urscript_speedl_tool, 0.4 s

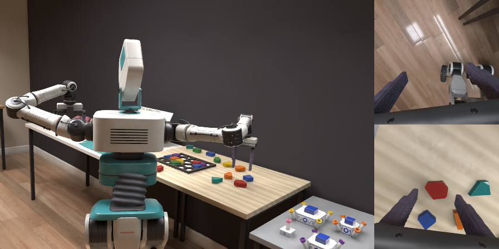R 324 543 1705, 0 100 0, -91 0 41, 80. L -623 429 1789, 0 100 0, 92 0 40, 128. Base. Camera 656, 1 19 98, 100 -5 0

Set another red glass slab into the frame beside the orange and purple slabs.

speedl(in_tool([-0.004, 0.004, 0.106, 0.00, 0.00, 0.00]), a=5) # right
rq_move(96) # right
speedl(in_tool([0.000, 0.000, 0.000, 0.00, 0.00, 0.00]), a=5) # left
rq_move(0) # left
set_base([-0.001, 0.000, 0.000])
